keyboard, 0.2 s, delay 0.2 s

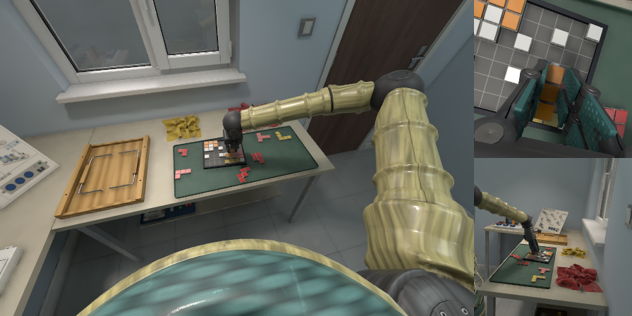R -26 629 634, -6 93 37, 99 0 17, 23. Camera 701, 0 75 66, 100 0 0

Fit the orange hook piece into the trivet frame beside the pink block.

> d10 f2 w18 x10
